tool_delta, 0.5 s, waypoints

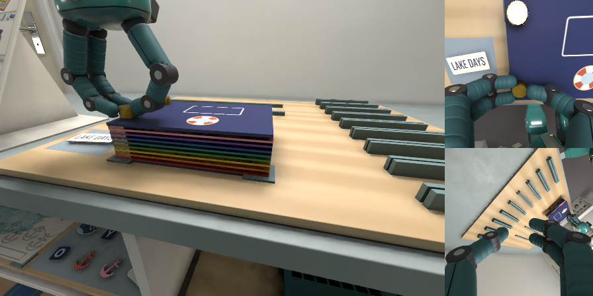R 449 -120 241, -59 80 8, -68 -44 -59, 27, tips 0 -23 145, 12 22 146, -12 21 146. L -110 55 213, 0 100 -1, 95 0 -31, 11, tips 0 17 129, 12 -11 131, -12 -12 131. Base. Head 13 25. Camera 896, 0 42 91, 100 0 0

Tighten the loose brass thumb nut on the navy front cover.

R500501500500500500499t500500500i500500500m500500500 L499500500500500619489t500492496i500506497m500507496 B500500500 E501499
